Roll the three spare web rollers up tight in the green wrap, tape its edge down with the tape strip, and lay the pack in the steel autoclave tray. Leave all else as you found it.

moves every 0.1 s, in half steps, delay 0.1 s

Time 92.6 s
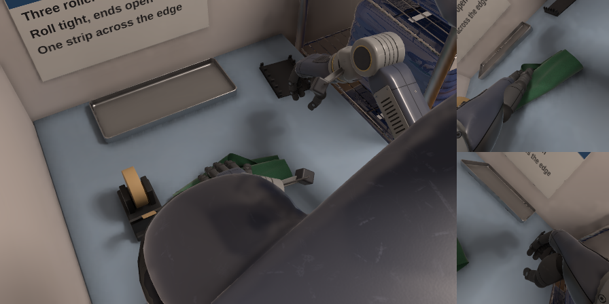C552 R540676426495600507438491578024t515527624i524566625m506566625r490540566l478539559e590665343 L503699374500600500538500407029t555396575i527356597m504347603r482356598l460377585e505665272

L493472528i500501500
L499454504502500502500i500499499
L514466473511498504500i500500499
L529492446519496507500
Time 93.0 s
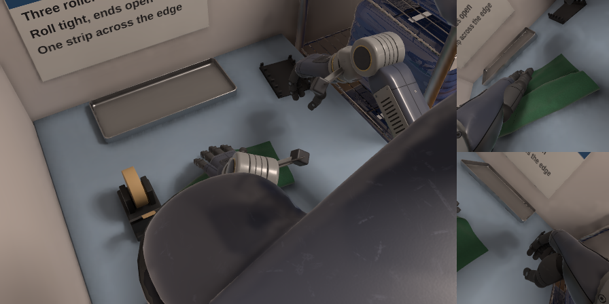C552 R540676426495600507438492578024t515527624i524566625m506566625r490540566l478539559e590665343 L501693379499600502538502407030t555396575i527356596m504347602r482355597l460377585e502666280

L540514426526494512500
L544524415529492513500
L546530411531492513500
L545530417529494513500e497446401
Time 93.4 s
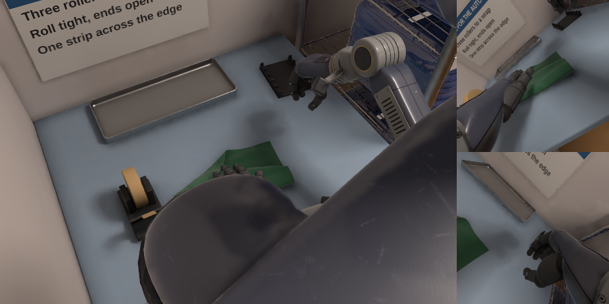C552 R540676426495600507438491578024t515527624i524566625m506566625r490540566l478539559e590665343 L510696363490597521542523412030t555396575i527357597m504347602r482355597l460377585e509659256

R500500500 L532518450517500507500e481470450
L511506484e489492486
hold
hold
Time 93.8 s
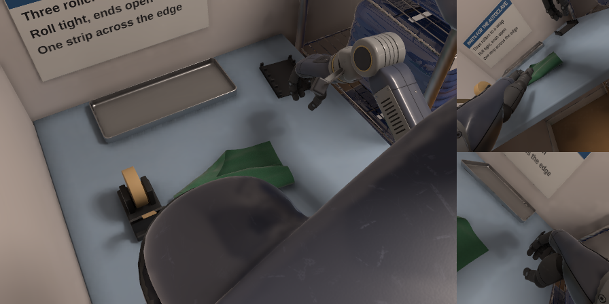C552 R540676426495600507438492578024t515527624i524566625m506566625r490540566l478539559e589665343 L515699355485594531541535416030t555396575i527357597m504347602r482355597l460377585e508652242

L478486502485498494500
L456472505471498487500
L451468508467500483500
L453470510467500483500
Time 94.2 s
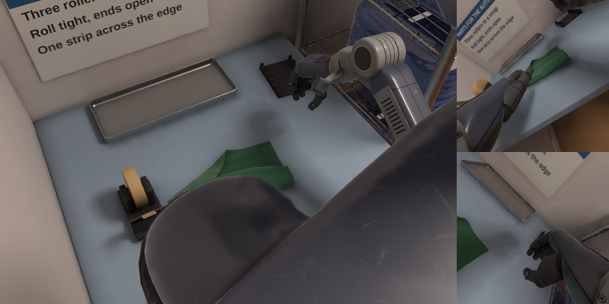C552 R540676426495600507438491578024t515527624i524566625m506566625r490540566l478539559e589665343 L509696356491598517544520412030t555396575i527357597m504347602r482355597l460377585e509654245

L457472507467502483500
L463478506471502485500
L478500502480502489500
L490524502489500496500
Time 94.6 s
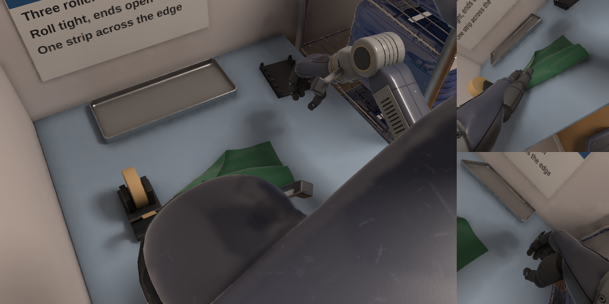C552 R540676426495600507438491578024t515527624i524566625m506566625r490540566l478539559e589665343 L500691357503600495544494410030t555396575i527357597m504347602r482355597l460377585e509661260

L488526510494500499500
L479514522
L474508529
L471506533
